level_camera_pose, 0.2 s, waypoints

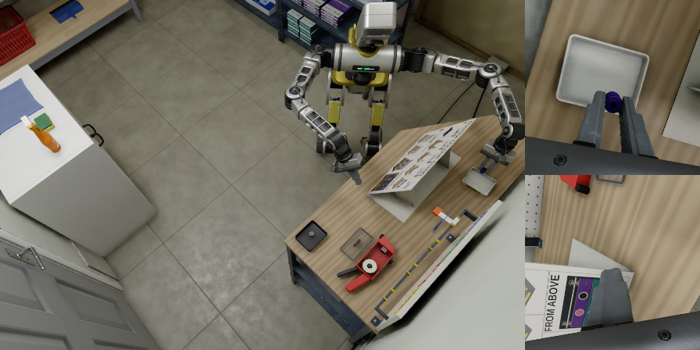R 251 1424 696, 44 74 -51, -80 58 16, 0. L 776 1465 749, -19 95 -23, -76 0 65, 17. Base. Camera 1544, -9 88 46, 99 10 0
R563856424544574449420558516000 L694866437481595477424500565017 B500500500

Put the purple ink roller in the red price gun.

L695862449474593473427499569000
